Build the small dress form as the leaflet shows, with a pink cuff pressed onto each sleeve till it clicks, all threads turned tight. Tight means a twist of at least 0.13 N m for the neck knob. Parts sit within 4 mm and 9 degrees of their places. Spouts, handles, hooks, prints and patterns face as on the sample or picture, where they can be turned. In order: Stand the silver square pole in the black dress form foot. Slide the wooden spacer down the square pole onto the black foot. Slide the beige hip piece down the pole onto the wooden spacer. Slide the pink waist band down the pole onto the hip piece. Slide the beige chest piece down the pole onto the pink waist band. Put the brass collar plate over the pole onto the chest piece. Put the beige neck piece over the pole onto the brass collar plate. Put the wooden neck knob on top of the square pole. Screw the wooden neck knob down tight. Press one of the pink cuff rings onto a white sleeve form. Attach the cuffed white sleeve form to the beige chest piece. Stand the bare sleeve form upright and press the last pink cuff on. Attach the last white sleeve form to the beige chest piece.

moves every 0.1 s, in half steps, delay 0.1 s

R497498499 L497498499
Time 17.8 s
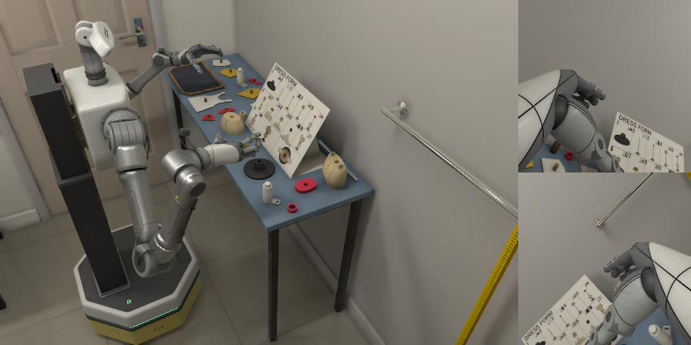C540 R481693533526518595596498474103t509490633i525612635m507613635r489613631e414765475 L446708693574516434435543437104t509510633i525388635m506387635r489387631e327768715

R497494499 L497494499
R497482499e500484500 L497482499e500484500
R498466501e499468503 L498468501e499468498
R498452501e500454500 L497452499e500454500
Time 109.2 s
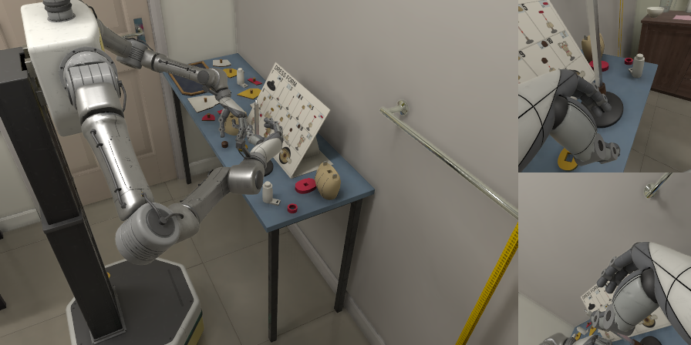C540 R496683531468503595594496532036t514524634i526577635m507577635r489543571e437665408 L469745608480586452407500537049t513482634i526417636m507416635r489457571e372685665

hold
hold
hold
Li500499500
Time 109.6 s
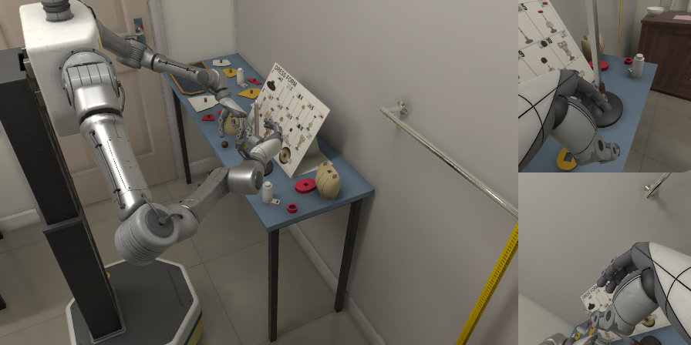C540 R497683532468503595595496532036t514524634i526577635m507577635r489543571e437665408 L469746608480585452407499537049t513482634i526417636m507416635r489457571e373685664

Lt499505501i500493501m500497501r500501503
Lt498514501i499486501m500488501r500501520
Lt496522500i499478500m499479501r498478550
Lt497522498i499479498m499477499r497449555
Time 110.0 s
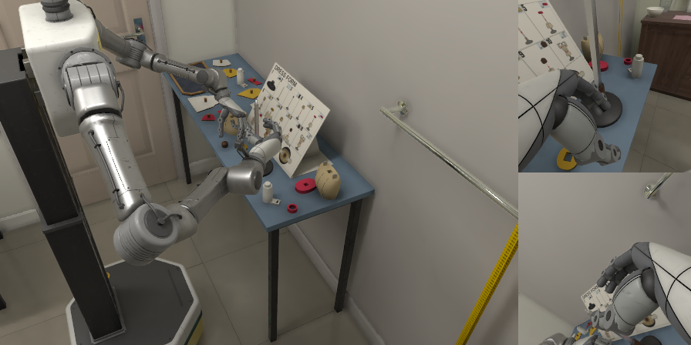C540 R496683531468503595595496532036t514524634i526577635m507577635r489543571e437665408 L469745608480586452407499537062t512488635i526409637m507411636r489459578e372685665

Lm499484499r498438535
Lm500492499r502453509
hold
Lr502490498
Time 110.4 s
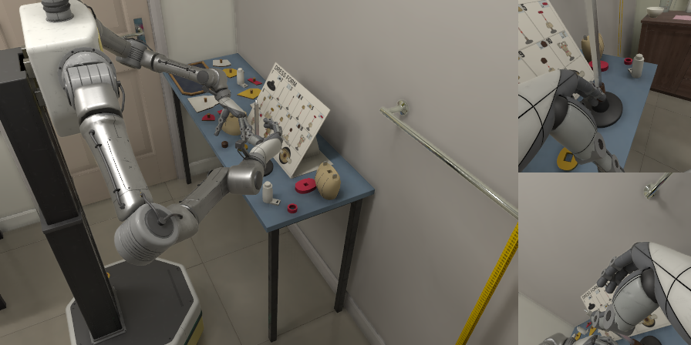C540 R496683531468503595595496532036t514524634i526577635m507577635r489543571e437665408 L469745608480585452407499537104t509509633i525388635m506388636r487397633e372685665

L498498504500498500500t501496501i500504501m500503500r500501499
L497498514500494500500t500497501i500503501m500501500
L493496527500488500500t500493502i500505501m500501500
L489492548499478498500t500498500i500502500m500502500
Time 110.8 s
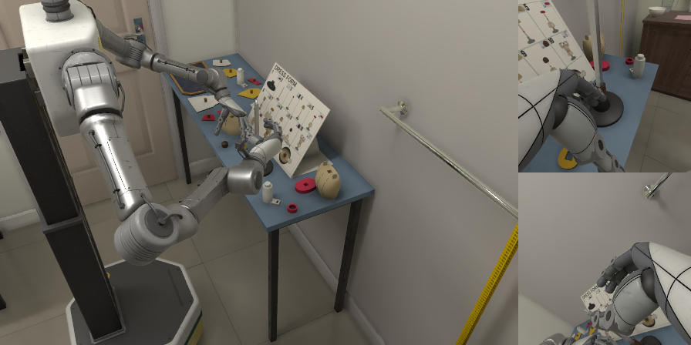C540 R496683531468503595595496532036t514524634i526577635m507577635r489543571e437665408 L469745609481585452407499536101t509507634i525391636m506389635r489391631e372685665

L488490565499470498500t500499500m500501500
L484490575500464500500t500495501i500502501m500503500
L485492576500462500500t500501499i500499500m500502500
L487494573499462498500t500498500i500502500
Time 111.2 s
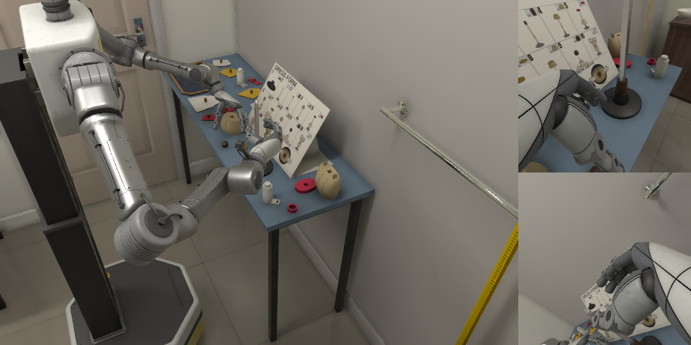C540 R496683531468503595594496532036t514524634i526577635m507577635r489543571e437665408 L467744623493585448401499513093t510502635i525394636m506391635r489392631e358684668

L487496568499462498500t499493501i500505500m500502500
L487498564500462500500t500503499i500499499m500501500
L487498561500462500500m500499500
L487500561500462500500m500499500
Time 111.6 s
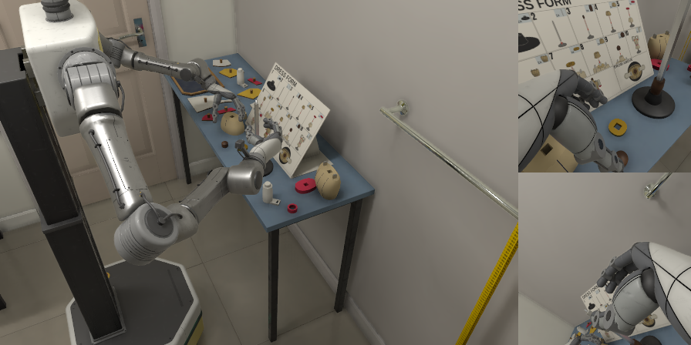C540 R496683531468503595595496532036t514524634i526577635m507577635r489543571e437665408 L465743636506585448401500488088t510500635i525397636m506393635r489392631e349686667

L487504564502462499500
L488506565502462499500
L487510568500462500500
L487514575500460500500
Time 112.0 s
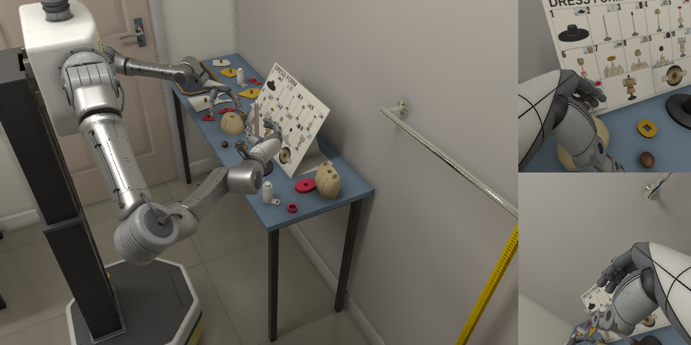C540 R496683531468503595594496532036t514524634i526577635m507577635r489543571e437665408 L463743650520585452408500461097t509506633i525393635m506392635r489392631e341691662

L488520574499462498500
L492530568502466499500
L497536550502472499500
L505534520
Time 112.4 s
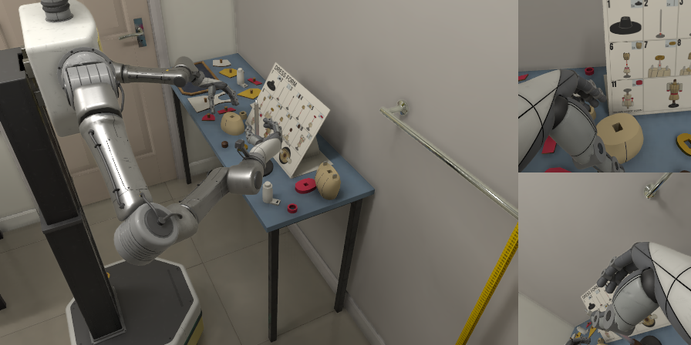C540 R496683531468503595595496532036t514524634i526577635m507577635r489543571e437665408 L461748666533585458421500438097t509506633i525393635m506392635r489392631e338697654

L508526498
L507512491
hold
hold
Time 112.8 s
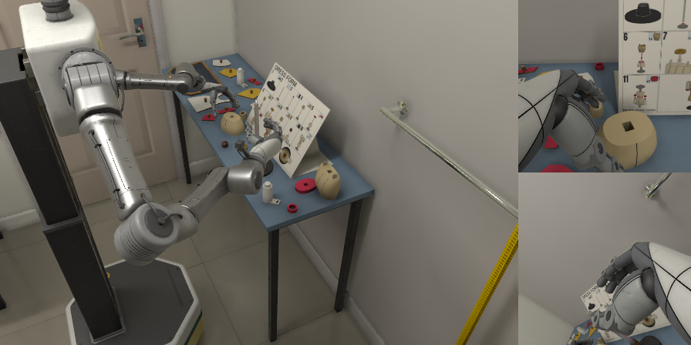C540 R496683531468503595595496532036t514524634i526577635m507577635r489543571e437665408 L462753668536585461426500433097t509506633i525393635m506392635r489392631e340701650

hold
L501506497500498500500
L505518492
L511532484
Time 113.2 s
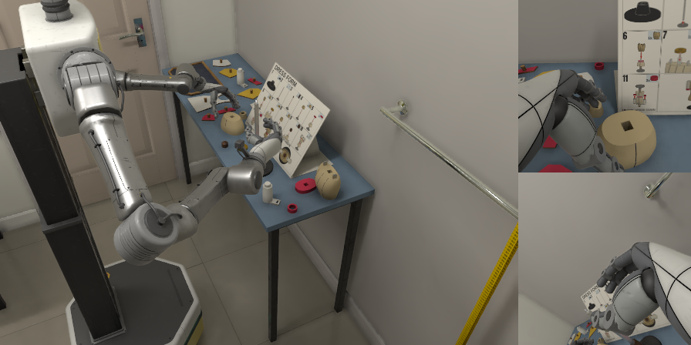C540 R496683532468503595595496532036t514524634i526577635m507577635r489543571e437665408 L463754668536585461426500433097t509506633i525393635m506392635r489392631e340701649

L516542479
L517542478
L512534481
L508524486
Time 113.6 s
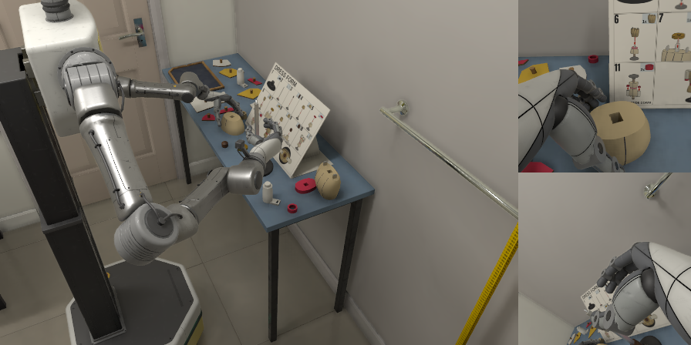C540 R496683531468503595595496532036t514524634i526577635m507577635r489543571e437665408 L467764663536585461426500433097t509506633i525393635m506392635r489392631e346706643

L505516492
L502508496
hold
hold
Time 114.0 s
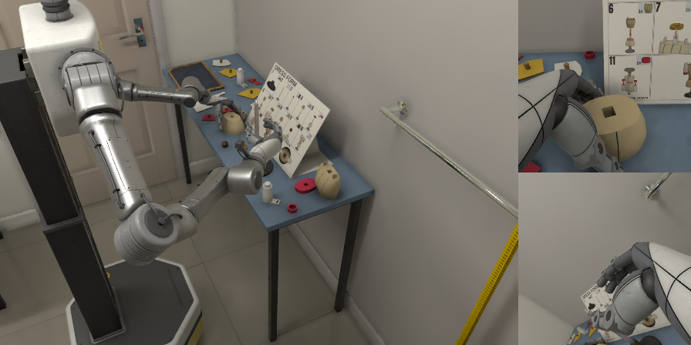C540 R496683531468503595595496532036t514524634i526577635m507577635r489543571e437665408 L468766662536585461426500433097t509506633i525393635m506392635r489392631e347707642

Lt500497500i500503500m500502500r500502500
Lt501494500i500506500m500505500r500505500
Lt501494500i500506500m500505500r500505500
Lt501494500i500506500m500505500r500505500
Lt501494500i500506500m500505500r500505500
Lt501493500i500506500m500505500r500505500
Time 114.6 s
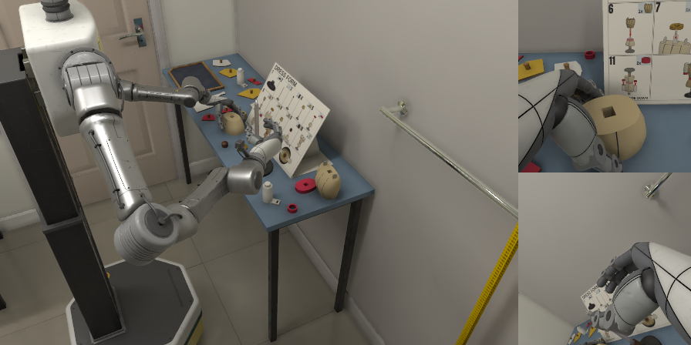C540 R496683531468503595595496532036t514524634i526577635m507577635r489543571e437665408 L468766662536585461426500433084t511499633i525400635m506398635r489397631e347707641

Lt500498500i500501500m500505500r500505500
Lt500495501i500503501m500501500r500506500
Lt501486501i500508501m500502500r500505500
Lt501478500i500512500m500504500r500502500
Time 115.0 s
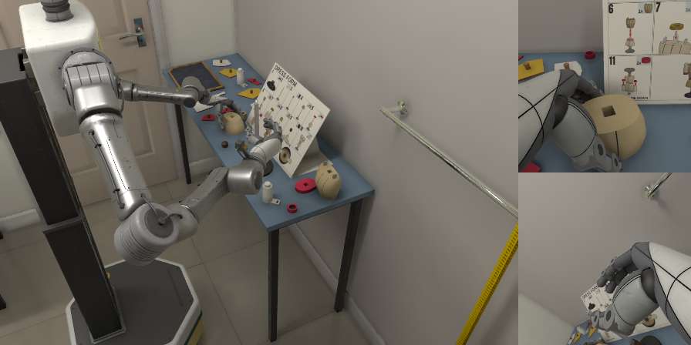C540 R496683531468503595595496532036t514524634i526577635m507577635r489543571e437665408 L468766662536585461426500433079t511497634i525403635m506401635r489404631e347707641

Lt501476499i499512500m500506500r500503500
Lt501477499i499512500
Lt501477499
Lt501478499
Lt501478499
L497498499t501478499
L497488499t501477499
L498476501t501478499
L498458501t501478499
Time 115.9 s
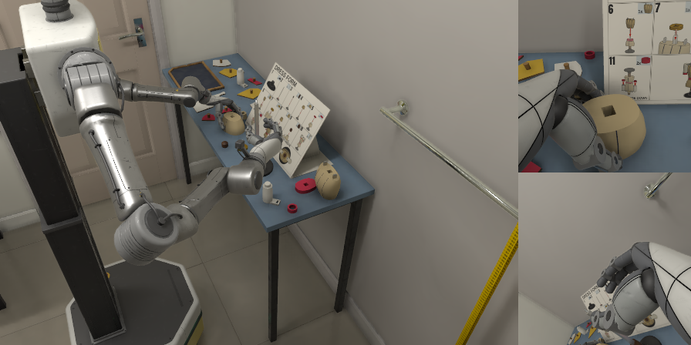C540 R496683531468503595595496532036t514524634i526577635m507577635r489543571e437665408 L468765662536585461426500433077t511495634i525404635m506401635r489404631e347707642

L499442498t501477499
L500428493t501477499
L502420485498502501500t501477499
L506410478t501478499
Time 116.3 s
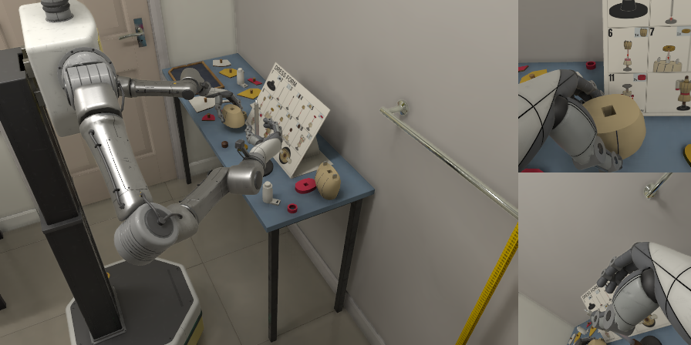C540 R496683531468503595594496532036t514524634i526577635m507577635r489543571e437665408 L468754661536585461426501433077t511495634i525404635m506401636r489404631e345705644

L510400473500504500500t501478499
L510398471t501477499e511480531
L510398471499504498500t501477499
L510396471497506499500t501478499
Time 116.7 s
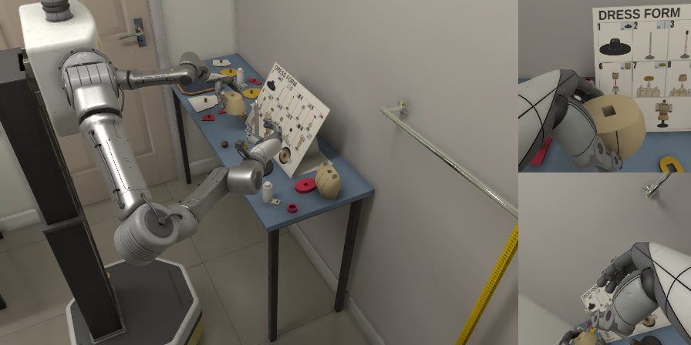C540 R496683531468503595594496532036t514524634i526577635m507577635r489543571e437665408 L470732655535585461425500434077t511495634i525404635m506401636r489404631e346701650

L510398471498506501500t501478499
L511396468t501477499
L511398468500504500500t501477499
L510398466500506500500t501478499
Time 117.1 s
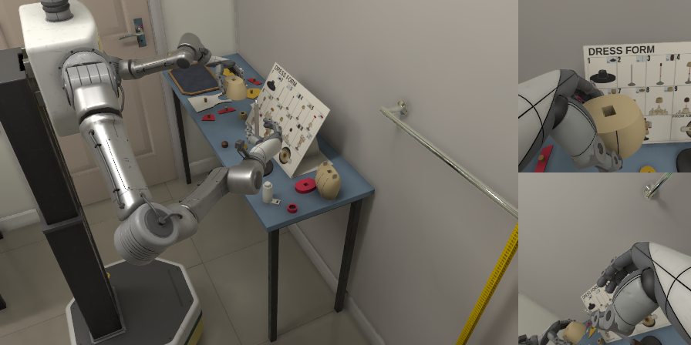C540 R496683532468503595595496532036t514524634i526577635m507577635r489543571e437665408 L473713650534585459423500436077t511495634i525404635m506401636r489404631e351698654

L511400463500506500500t501478499
L515402459500506500500t501478499
L518406452498508501500t500478499
L521416441498510501500t500478499
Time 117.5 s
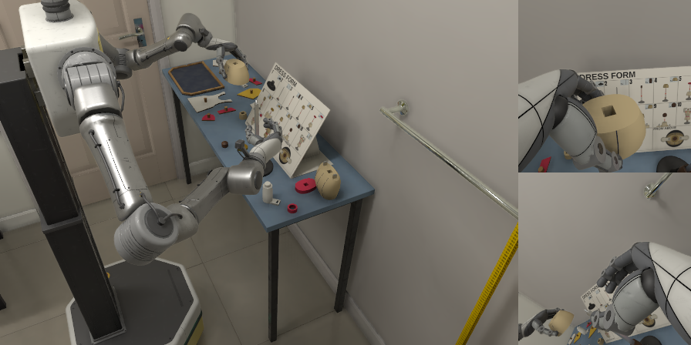C540 R496683531468503595595496532036t514524634i526577635m507577635r489543571e437665408 L475692642532585459421500439077t511495634i525404635m506401636r489404631e361693660

L525430432499512498500t500478499
L528456418499514498500t500478499
L532480409500516500500t500478499
L535496402500516500500t500478499e566498470
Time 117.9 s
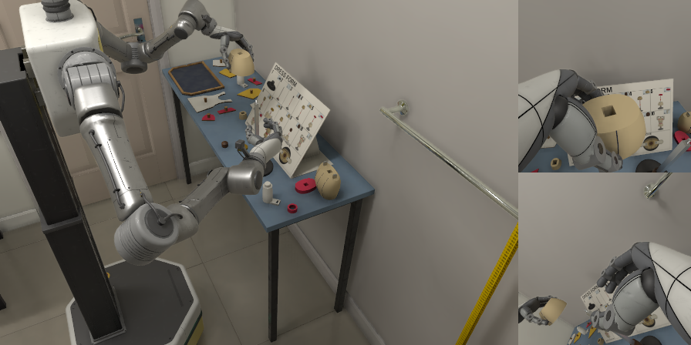C540 R496683531468503595595496532036t514524634i526577635m507577635r489543571e437665408 L481678628529585456416500445077t511495634i525404635m506401636r489404631e377688660

L537502401500514500500t500478499
L535506402499512498500t500478499
L533510406499512498500t500478499
L526518422500510500500t500478499
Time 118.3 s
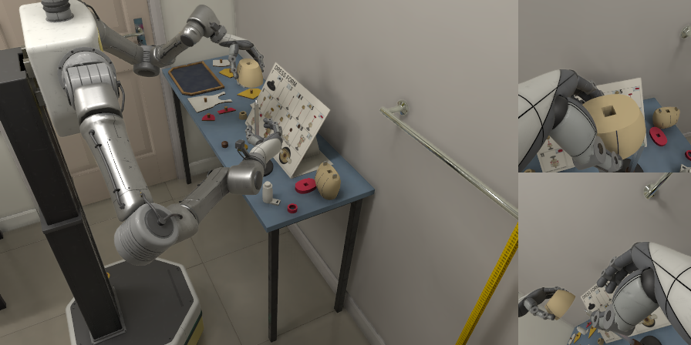C540 R496683531468503595595496532036t514524634i526577635m507577635r489543571e437665408 L490678607524585453411500454077t511495634i525404635m506401636r489404631e391688652

L517526443500508500500t500478499
L508530470t500478499
L500528493t500478499
L497516502t500478499
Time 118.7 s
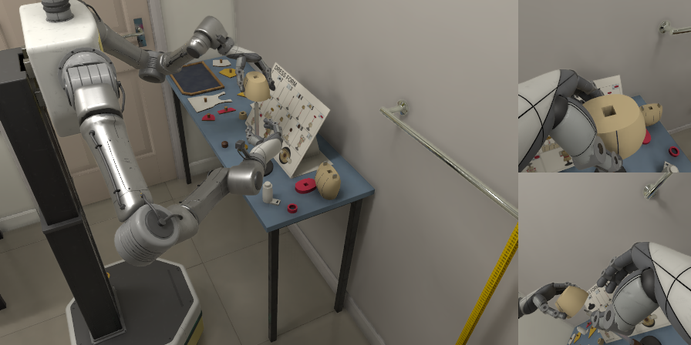C540 R496683531468503595595496532036t514524634i526577635m507577635r489543571e437665408 L495684594521585452409500459077t511495634i525404635m506401636r489404631e396691645

L495504503t500478499r501504500
Lt500478499
Lt500478499
L498500501t500478499
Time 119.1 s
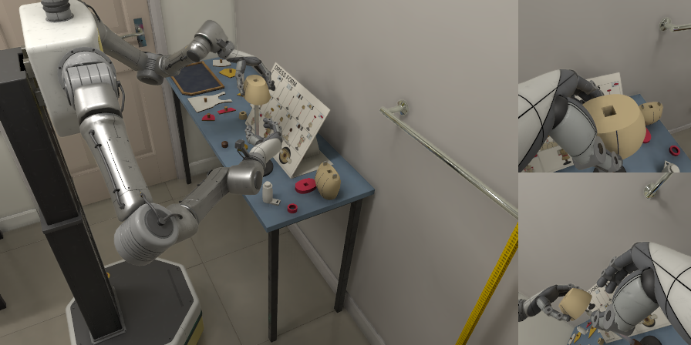C540 R496683531468503595595496532036t514524634i526577635m507577635r489543571e437665408 L494686594521585452409500459077t511495634i525404636m506401636r489404631e395692645

L497508502497500499500t500478499
L496516505496500498500t500478499
L496520505t500478499
L497520502t500478499
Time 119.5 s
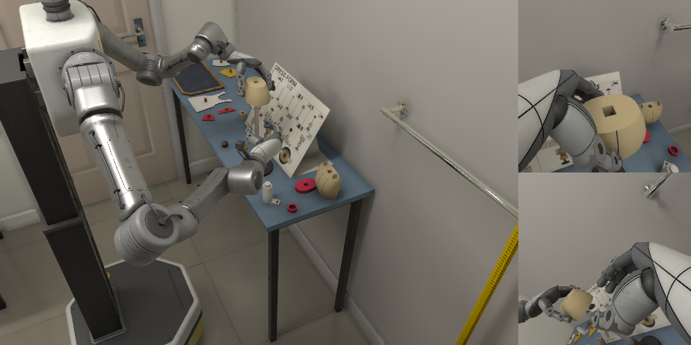C540 R496683531468503595595496532036t514524634i526577635m507577635r489543571e437665408 L494688594522584451409500459077t511495634i525404636m506401636r489404631e393693644

L497520499t500478499
L497524499t500478499
L497530499t500478499
L497538502t500478499
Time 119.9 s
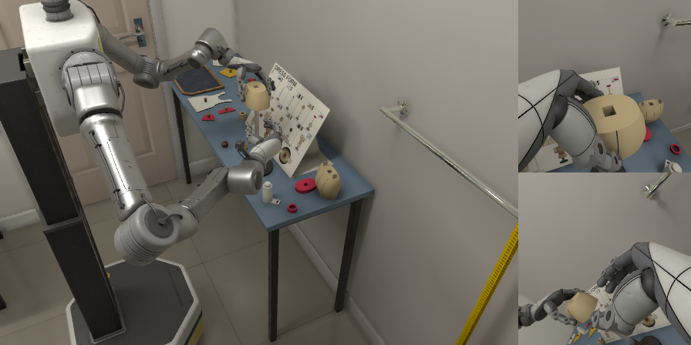C540 R496683531468503595595496532036t514524634i526577635m507577635r489543571e437665408 L494693594522584451409500459077t511495634i525404636m506401636r489404631e390695643

L497556502t500478499e476516495
L497576502t500478499
L497588502t500478499
L496590500t500478499r500504500
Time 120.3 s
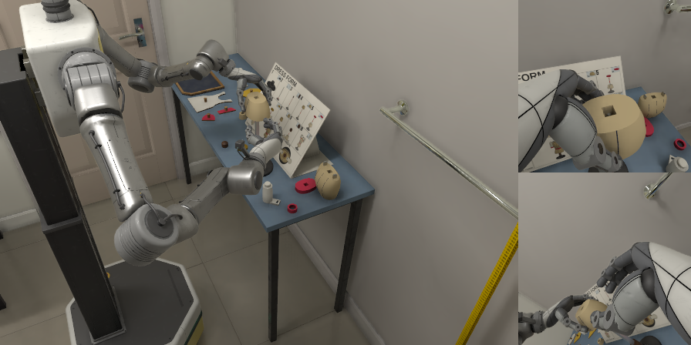C540 R496683531468503595595496532036t514524634i526577635m507577635r489543571e437665408 L495705594522584451409500459077t511495634i525404636m506401636r489404631e385699642

L496592500t500478499
L496590500t500478499
L498588501t500478499
L497586502t500478499e483514482
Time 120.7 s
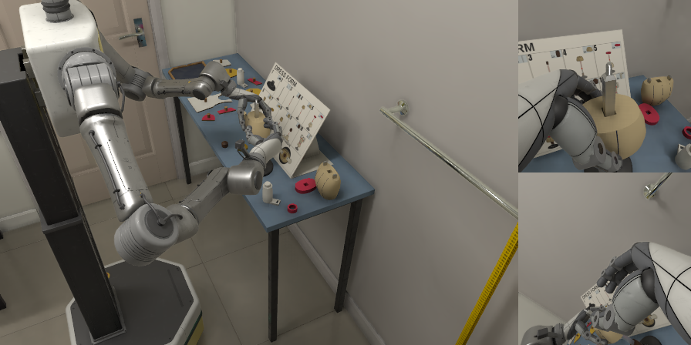C540 R496683531468503595595496532036t514524634i526577635m507577635r489543571e437665408 L494727594522584450409500460077t511495634i525404636m506401636r489404631e377706635

L496572500t500478499
L497554502t500478499
L498538501t500478499m501505500
L496526500t500478499
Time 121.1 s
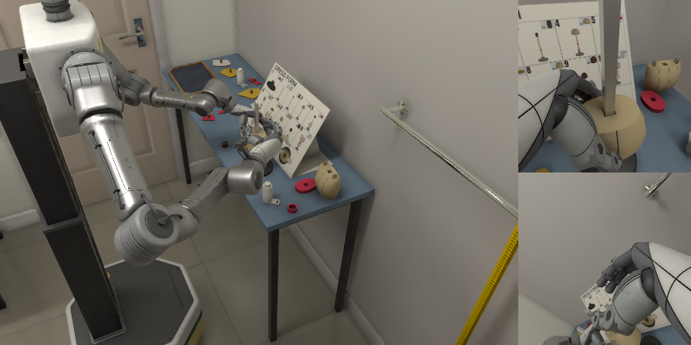C540 R496683531468503595595496532036t514524634i526577635m507577635r489543571e437665408 L494741594522584451409500459077t511495634i525404636m506401636r489404631e375707633

L496512500t500478499
Lt500478499
Lt500478499i498512500
Lt500478499
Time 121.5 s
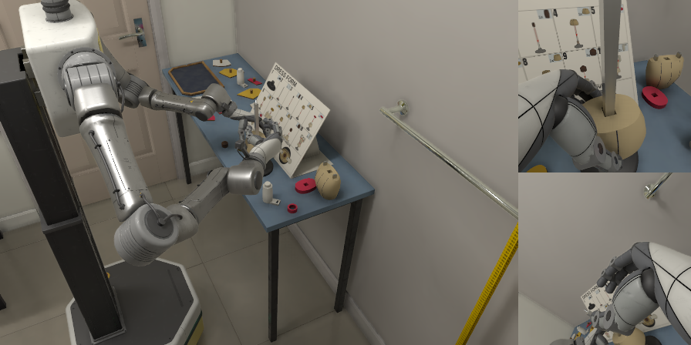C540 R496683531468503595595496532036t514524634i526577635m507577635r489543571e437665408 L494744594522584451409500459077t511496634i525403635m507401636r489404631e374708632

Lt500483500i499509500m500504500r500503500
L498500501t500494500i500503500m500501500r500501500
Lt500501500i501500500m500499500r500499500
Li500499500
Lm500499500r500499500
Lt500501500i500499500m500499500r500499500
Lt500502500i500497500m500497500r500497500
Lt499505500i500493500m500495500r500493500
Li499495500m500497500
Lt500502500
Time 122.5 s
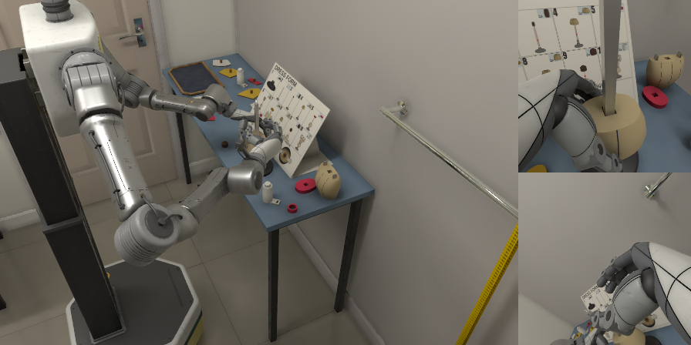C540 R496683531468503595595496532036t514524634i526577635m507577635r489543571e437665408 L494744594522584451409500459086t510500634i526398635m507397636r489399631e374708632

L497496502t500501500i500498500m499499500r500497500
L495488508t499504500i500495500m499495500r500495500
L492476514t499506500i500495500m500494500r500494500
L489462521i500496500
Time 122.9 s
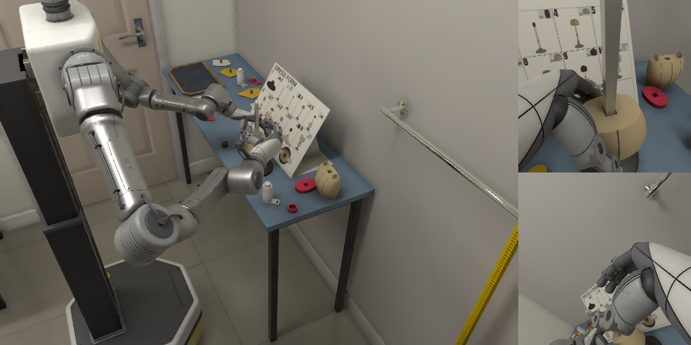C540 R496683531468503595595496532036t514524634i526577635m507577635r489543571e437665408 L494744594522584451409500459094t510504634i525393635m506394636r489393631e374708632

L488452526
L485442534
L483438538
L485450530
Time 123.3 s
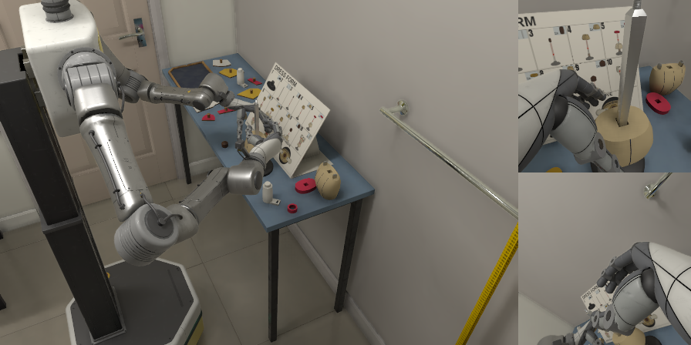C540 R496683531468503595594496532036t514524634i526577635m507577635r489543571e437665408 L492734599522584451409500459103t509509633i525389635m507390636r489389631e372706638

L489466521
L493482509
hold
L498498501
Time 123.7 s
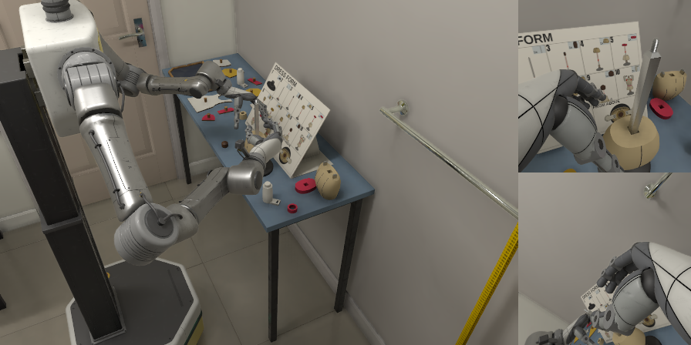C540 R496683531468503595595496532036t514524634i526577635m507577635r489543571e437665408 L490727604522584451409500459103t509509633i525389635m507390636r489389631e371703643

hold
L497496502
L497488502
L498474501
L498448501e519482521
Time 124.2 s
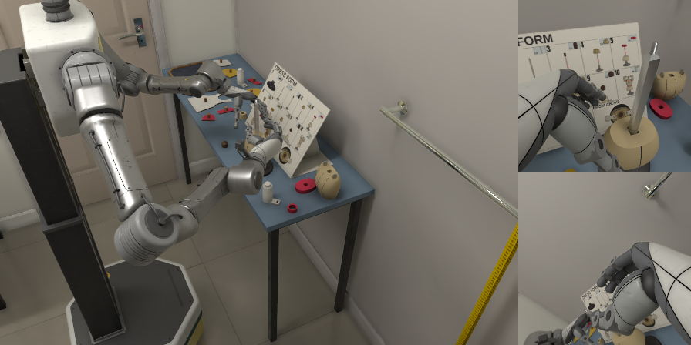C540 R496683531468503595595496532036t514524634i526577635m507577635r489543571e437665408 L490726604522584451409500459103t509509633i525389635m507390636r489389631e372703644

L498426501
L497410499
L498400501
L497394499
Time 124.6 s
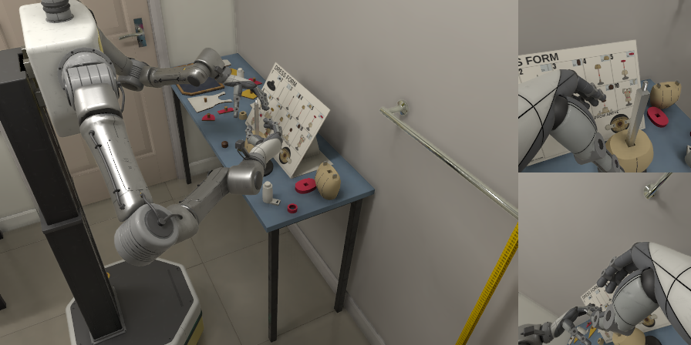C540 R496683531468503595595496532036t514524634i526577635m507577635r489543571e437665408 L490712604522584451409500459103t509509633i525389635m507390636r489389631e376699648

L498396501
L497406502
L497416502e540458525
L497438499
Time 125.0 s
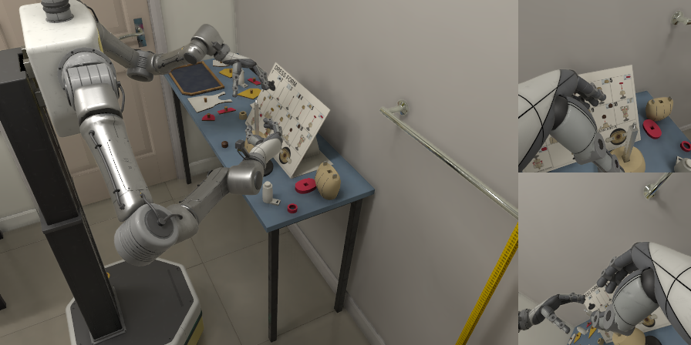C540 R496683531468503595595496532036t514524634i526577635m507577635r489543571e437665408 L490691604522584451409500459103t509509633i525389635m507390636r489389631e384692653

L498460501
L497482502
L497494502
hold
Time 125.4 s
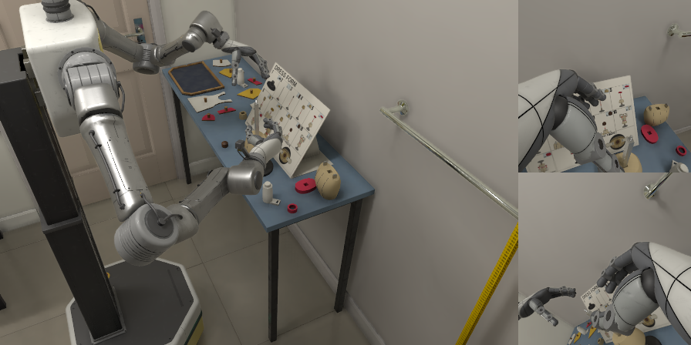C540 R496683531468503595595496532036t514524634i526577635m507577635r489543571e437665408 L490682604522584451409500459103t509509633i525389635m507390636r489389631e389687656

hold
hold
B501494495
B502483486
B504470475
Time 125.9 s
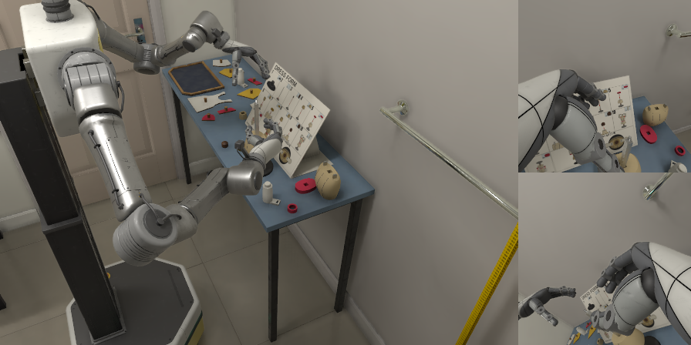C540 R497683530469503595595496531036t514524634i526577635m507577635r489543571e437665407 L491682602522584450408500460103t509509633i525389635m507390636r489389631e390687655

L503498486501500502500 B505459466
B507450459
B507444453
B507440450
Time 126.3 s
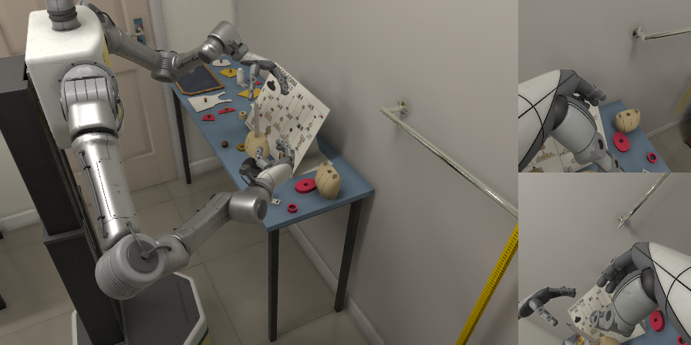C540 R506683499479503598598496521036t514524634i526577635m507577635r489543571e433665386 L508682571516584448405499470103t509509633i525389635m507390636r489389631e410687637

B507439449
B507440451
B506445454
B506452459
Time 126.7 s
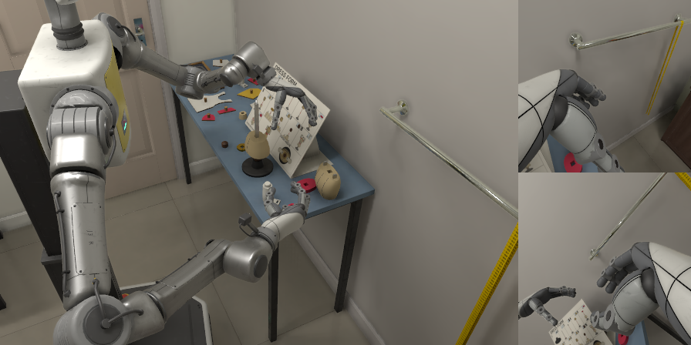C540 R512683450495503600600496505036t514524634i526577635m507577635r489543571e421665347 L526682521507584447401499486103t509509633i525389635m507390636r489389631e443687599

B505461467
B504471476
B502484486
hold
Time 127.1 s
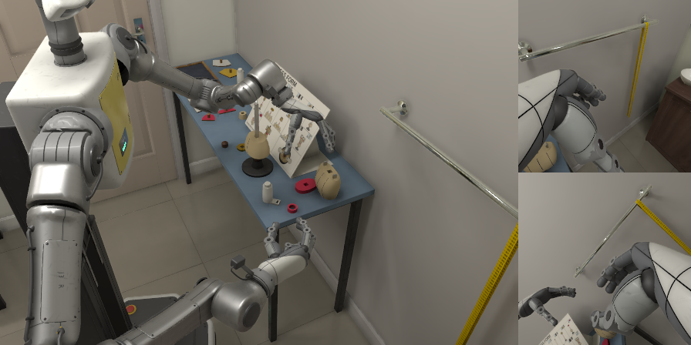C540 R512683428502503600600496498036t514524634i526577635m507577635r489543571e414665334 L531682498503584446400499493103t509509633i525389635m507390636r489389631e453687584

hold
hold
hold
hold
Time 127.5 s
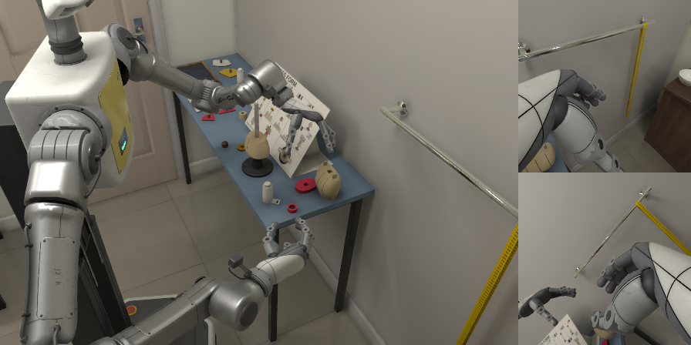C540 R512683429502503600600496498036t514524634i526577635m507577635r489543571e414665332 L531682499503584446400499493103t509509633i525389635m507390636r489389631e454687582

hold
hold
hold
hold
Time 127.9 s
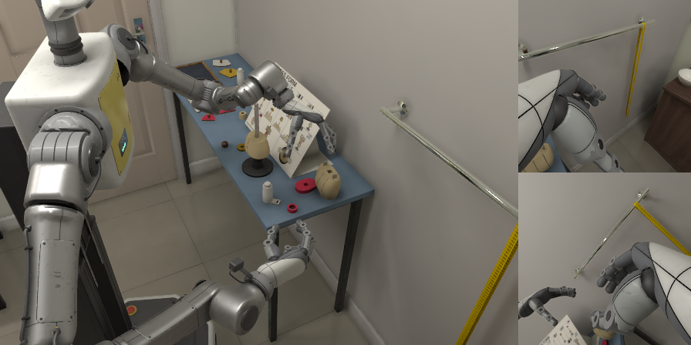C540 R512683427503503600600496498036t514524634i526577635m507577635r489543571e414665332 L531682498503584446400499493103t509509633i525389635m507390636r489389631e454687581

hold
Li498500500m499512500r499506501
Lt500501500i495499500m498542486r498533496
Li493499499m499558461r499563469
